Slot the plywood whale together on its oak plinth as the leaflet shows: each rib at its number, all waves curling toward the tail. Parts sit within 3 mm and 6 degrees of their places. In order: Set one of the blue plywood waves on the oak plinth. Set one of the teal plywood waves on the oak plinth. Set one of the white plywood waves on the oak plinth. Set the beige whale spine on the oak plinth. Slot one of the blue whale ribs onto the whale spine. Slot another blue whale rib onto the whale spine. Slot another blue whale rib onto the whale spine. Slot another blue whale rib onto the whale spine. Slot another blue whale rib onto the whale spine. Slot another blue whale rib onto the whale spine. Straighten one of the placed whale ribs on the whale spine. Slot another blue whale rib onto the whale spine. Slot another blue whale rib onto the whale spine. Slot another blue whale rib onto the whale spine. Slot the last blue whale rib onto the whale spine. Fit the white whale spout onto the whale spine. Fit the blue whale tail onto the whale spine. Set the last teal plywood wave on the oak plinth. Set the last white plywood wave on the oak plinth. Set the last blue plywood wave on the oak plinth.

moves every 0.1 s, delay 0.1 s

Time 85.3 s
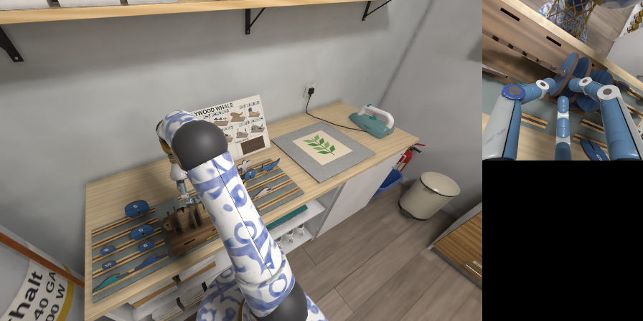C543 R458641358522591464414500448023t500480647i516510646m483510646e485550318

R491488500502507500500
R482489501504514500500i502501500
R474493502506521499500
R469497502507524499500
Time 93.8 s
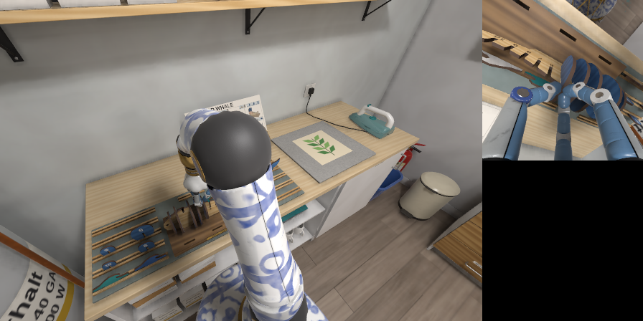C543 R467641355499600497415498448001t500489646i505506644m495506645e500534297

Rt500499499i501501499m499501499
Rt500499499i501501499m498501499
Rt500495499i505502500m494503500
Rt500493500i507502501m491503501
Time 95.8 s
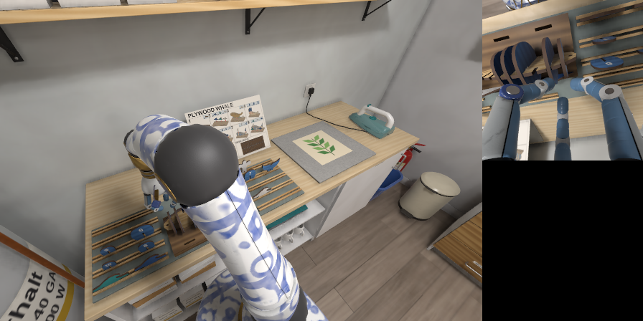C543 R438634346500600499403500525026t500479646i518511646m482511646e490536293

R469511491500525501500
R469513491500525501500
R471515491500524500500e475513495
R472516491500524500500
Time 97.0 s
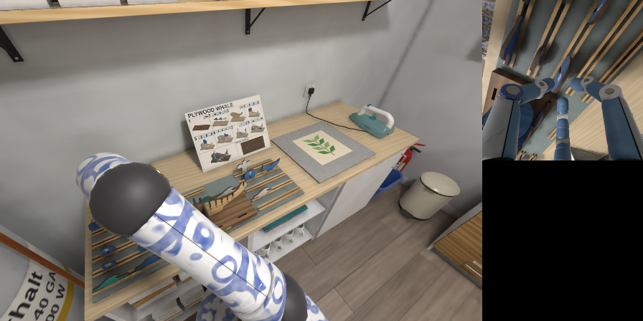C543 R413651338500600499449501586026t500479646i518511646m482511646e467550291

hold
R500505500t500502500i498499500m501499500
R500509500500500499500t500504500i496498500m503498500
R500512501t500504500
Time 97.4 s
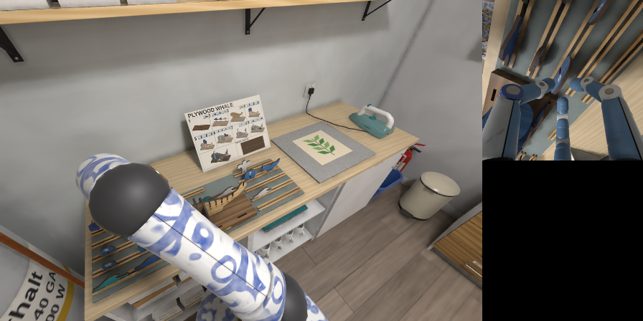C543 R413653338501600499449501586023t500480646i517510646m483510646e466551291

R500511500t500504500i496498500m503498500
R500506500t500504500i496497500m503498500
Rt500504500i496497500m503498500
Rt500504500i496497500m504498500
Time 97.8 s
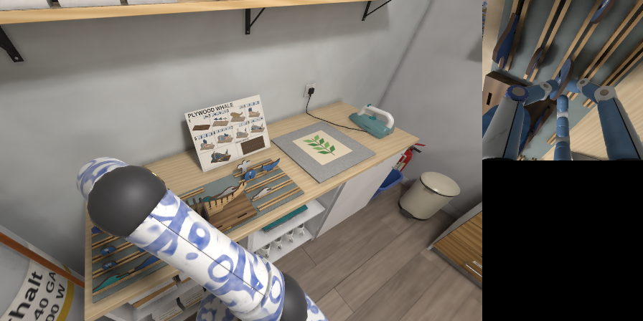C543 R413656338501600499449501586014t500485646i513507647m486508646e465552292

Rt500504500i496498500m504498500
Rt500499500i500500499m504498500
Rt500499500i501500500m504497500
Rm504497500
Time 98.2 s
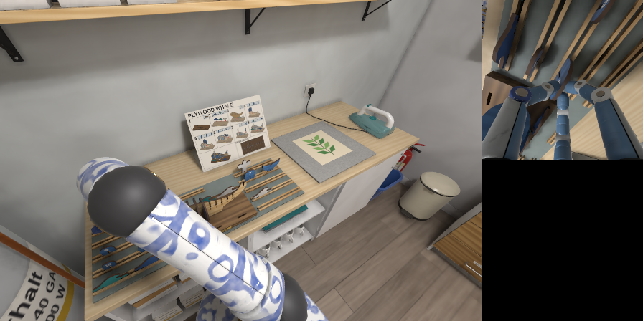C543 R413656338501600499449501586009t500486647i510507646m490507647e465552292

Rm504497500
Rt500508496i492495495m507495495
Rt500520489i477486484m521487483
Rt500530480i467481470m531481469
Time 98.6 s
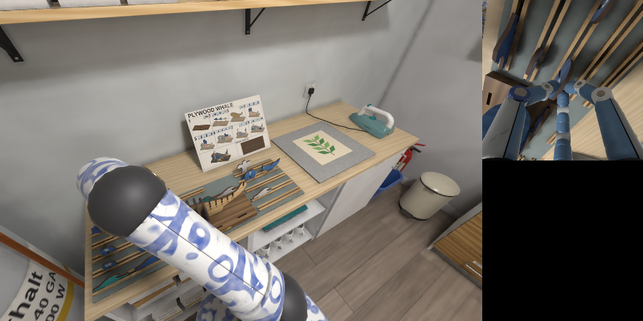C543 R413656338501600499449501586004t500487646i508505645m495505646e465552292

Rt500531478i467481467m531480467
R500499500i468481468m532480466
R500491500t500529479
R501481500500499500500
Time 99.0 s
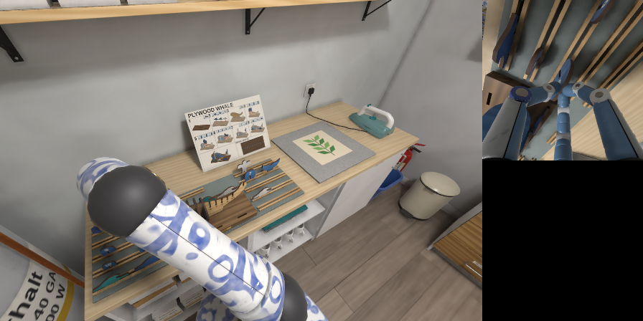C543 R413655338501600499449501586000t500489645i505505644m496505645e465552292

R507471501500491500500
R513464504500483500500
R518460506500477500500
R522460507500475500500
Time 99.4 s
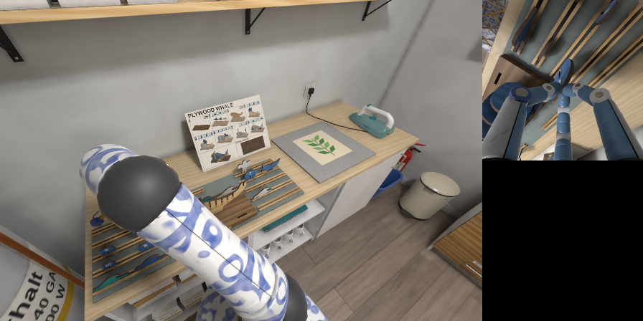C543 R417640340501600500431501573000t500489645i505505644m496505645e474545291

R527463508500474500500
R530465510500474499500
R533469511500473499500
R536472512500473499500
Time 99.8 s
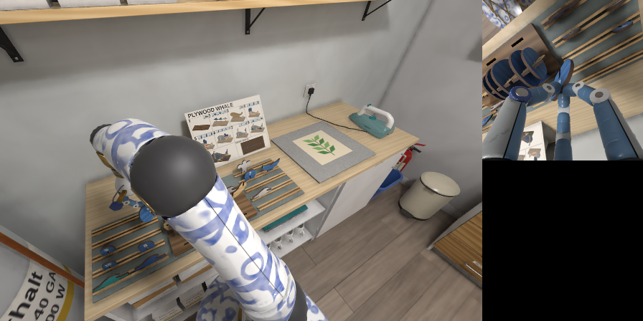C543 R429625344500600500409500541000t500489645i505505644m496505645e487537291

R539476512499474499500
R540481513499474499500
R543487514500474499500
R544491514500474500500
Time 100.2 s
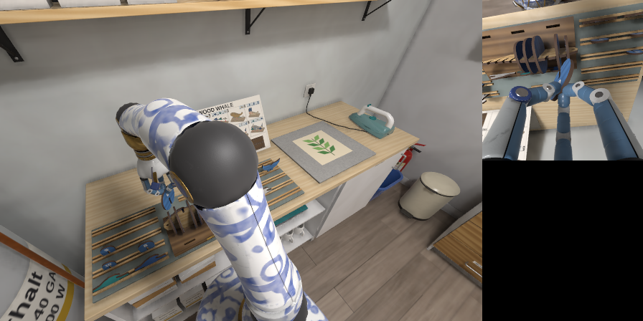C543 R444617349500600500400500508000t500489645i505505644m496505645e496534291

R544497514500473500500
R544504515500473499500
R541511514500474499500
R536517512500476499500
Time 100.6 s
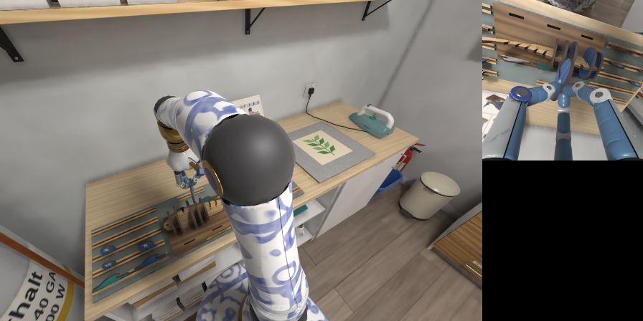C543 R463617355500600499405500469000t500489645i505505644m496505645e505531290

R525518508500483499500
R513516504500491500500
R504510502500496500500
hold
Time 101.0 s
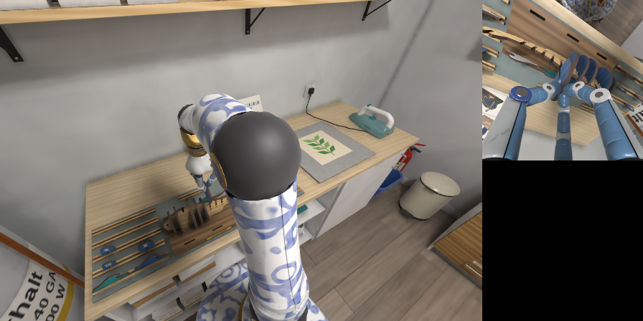C543 R472624358500600499414499449000t500489645i505505644m496505645e507531292

R500500500
hold
hold
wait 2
R500503500
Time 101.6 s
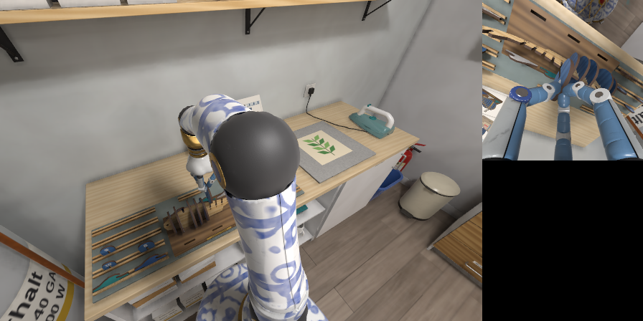C543 R472625358500600499414499449000t500489645i505505644m496505645e507531292

R500508500500501500500
R500513500
R500517500
R500520500e490504505
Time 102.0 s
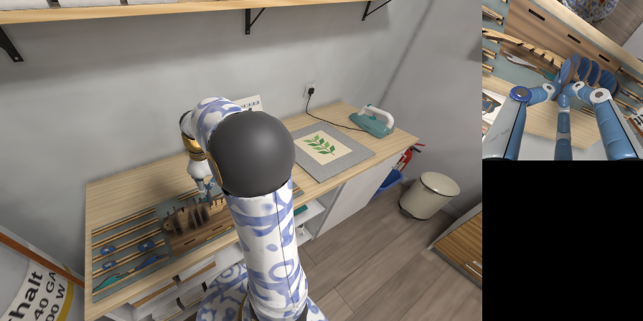C543 R472629358500600499414499449000t500489645i505505644m496505645e506532293

R500521500
R500523500
R500522501
R500518500
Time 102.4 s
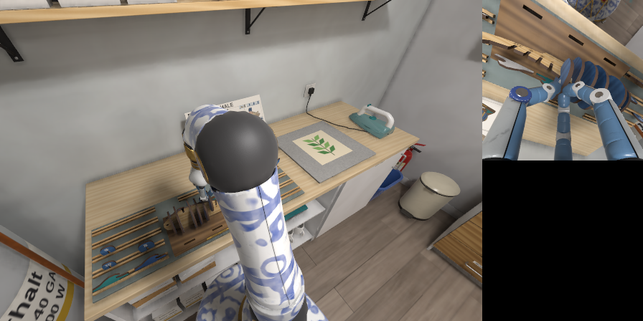C543 R472639358500600499414499449000t500489645i505505644m496505645e501534296

R500512500
R501507500
hold
hold
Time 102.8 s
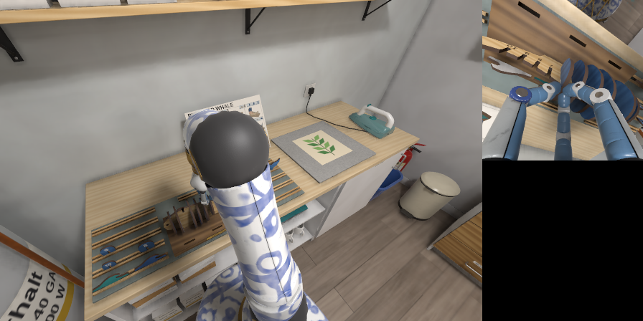C543 R472643358500600499414499449000t500489645i505505644m496505645e499534298

Rt500522486i475484478m526483477
Rt500508496i490494494m510494494
Rt500499500i501500500m499500500
Rt500499500i501501500m499501500
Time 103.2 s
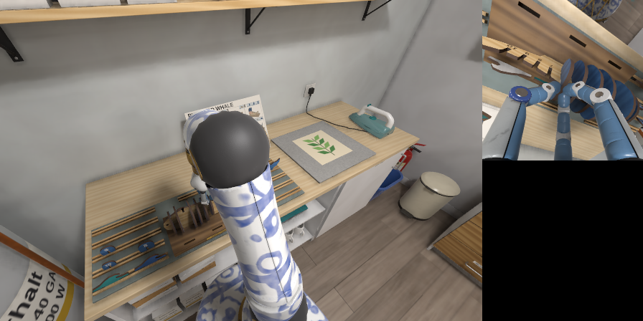C543 R472643358500600499414499449002t500488646i506505644m495505645e500534298

Rt500499499i501501499m499501499
Rt500499499i501501499m498501500
Rt500497499i502501499m496502500
Rt500497500i502501500
Rt500499500m496502500
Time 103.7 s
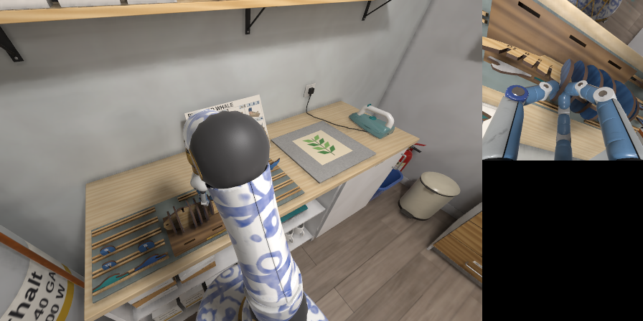C543 R472643358500600499414499449009t500485645i509507644m493507644e500534297

Rt500501500m497501501
Rm498501501
hold
Rm499501501
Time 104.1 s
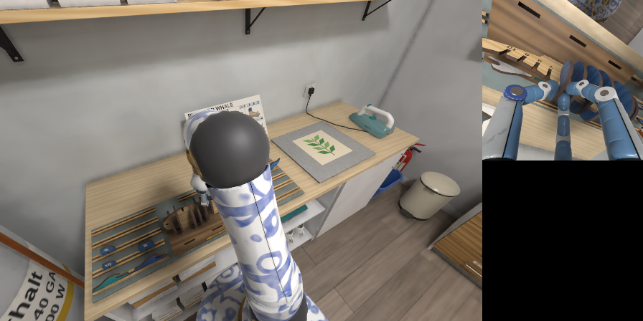C543 R472643358500600499414499450010t500485645i510508644m491507644e499534297

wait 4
R499501500
Rm500502502
hold
hold
hold
Rt500497501i504502501m490505503
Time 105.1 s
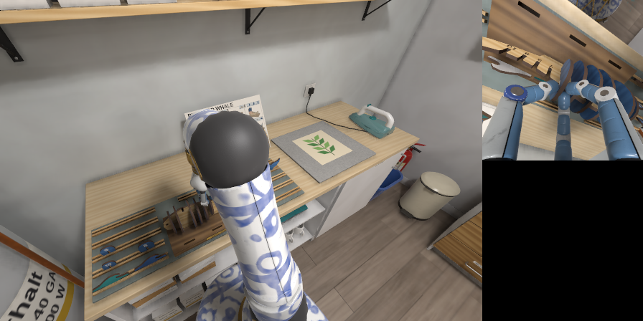C543 R472643358500600499414499450009t500485645i510508644m493507644e499534298

Rt500496501i506502501m487506503
Rt500496501i506502502m486507504
Rm487507504
Rm495502501
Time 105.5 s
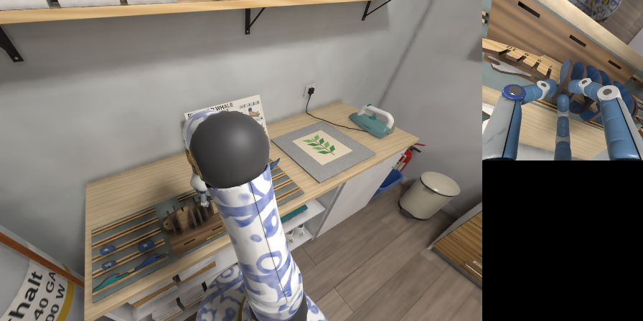C543 R472643358500600499414499450021t500481646i515509645m484510646e499534298

Ri502501501
Rm501499500
Rm501499500
Rm502499500
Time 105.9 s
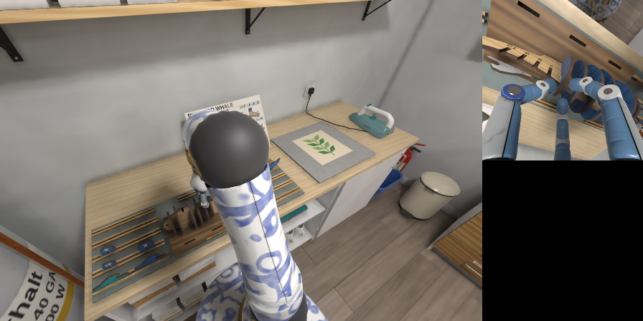C543 R472643358500600499414499449026t500480646i517509646m479512647e499534298

Rm502499499
R501497501500501500500t500498500i502502500m501500499
R503492504500504500500i502501500
R508489510500509500500i501500500
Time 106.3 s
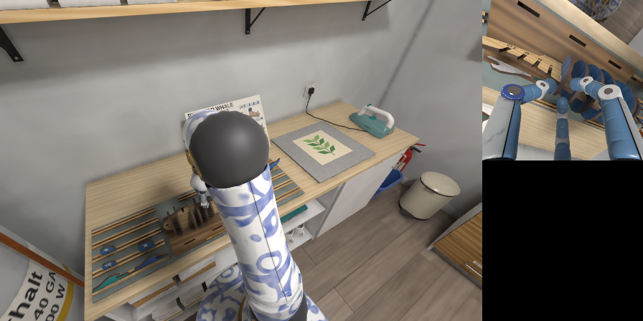C543 R472642359500600499413499451026t500479646i518511647m481510647e500534297

R515489520500516500500
R520492527500522500500
R522496530500524500500
R523499530500525500500
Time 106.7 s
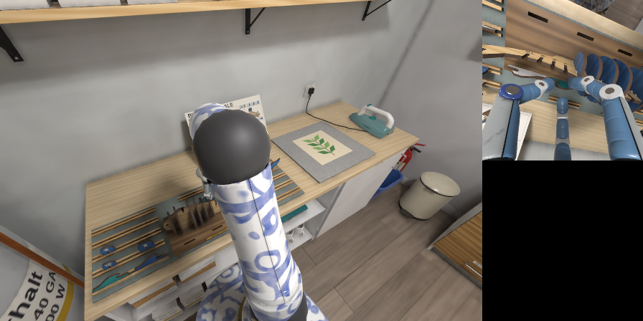C543 R477638366500600499405499470027t500478646i519510647m481511646e500535300

R523502530500525500500
R523504530500524500500
R523505530501524499500
R523506529501524499500e491514522
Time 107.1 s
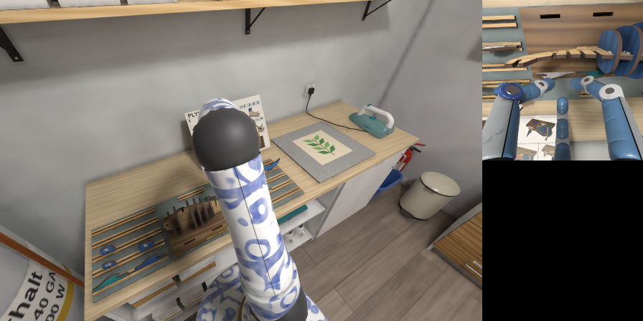C543 R488639381499600498401500511027t500478646i519510647m481511646e497540311

R523508529501525500500
R522509529501525500500
R522510529501524500500
R522511529500524500500
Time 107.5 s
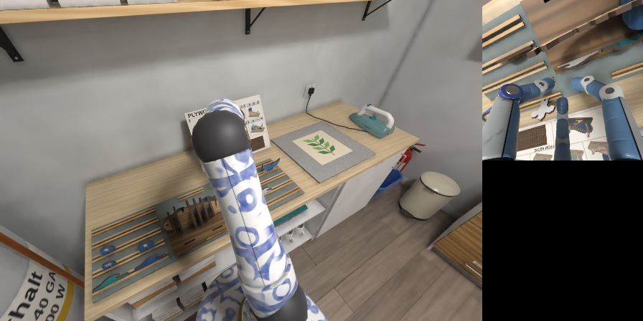C543 R497643393500600499411500546027t500478646i519510647m481511646e494548321

R522512528500524500500
R521513528501524500500
R520515527501524500500
R518516523501521500500
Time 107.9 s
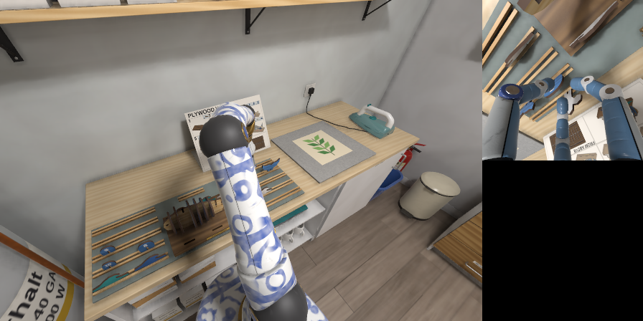C543 R506648406500600498433501574027t500478646i519510647m481511646e495557333

R513514516501515500500
R507510508501508500500
R503505504501504500500
hold
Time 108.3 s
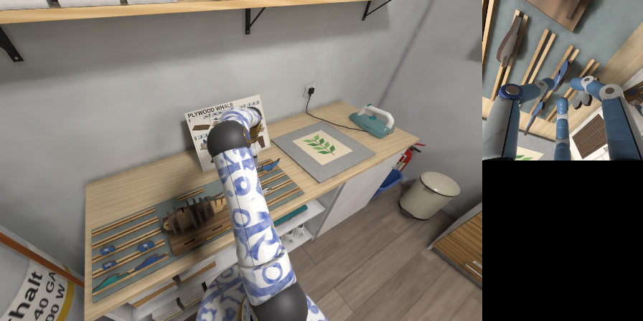C543 R510653412499600499448501586027t500478646i519510647m481511646e496562338

hold
hold
hold
R499505499500500499500t500501500i498500500m501500500
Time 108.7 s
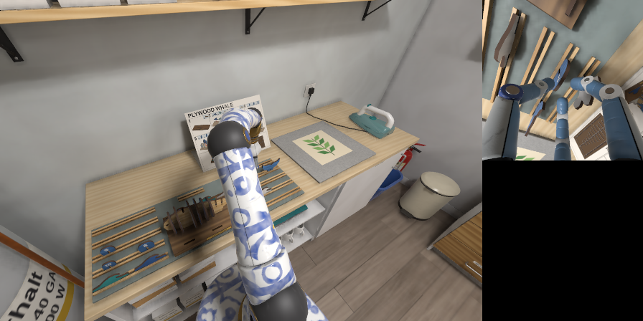C543 R511654412499600499449500586027t500478646i519510647m481511646e496562338

R499510499t500504500i496498500m504498500
R500512500i496498500
R501510500t500504500i496497500m504498500
R500506500t500504500i496497500m504498500
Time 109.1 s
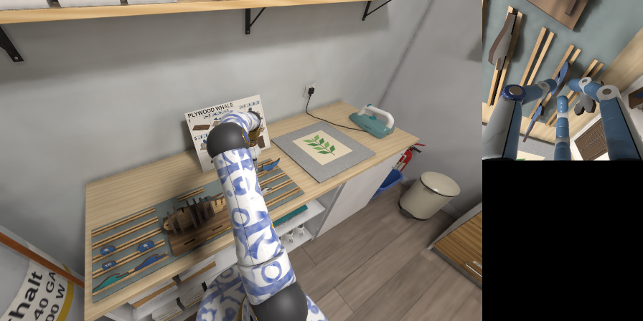C543 R511658412500600499449501586020t500482646i515509647m484509647e495564338

Rt500504500i496498500m504498500
Rt500504500i495498500m504497500
Rt500504500i495498500m504497500
Rt500500501i495497500m504497500
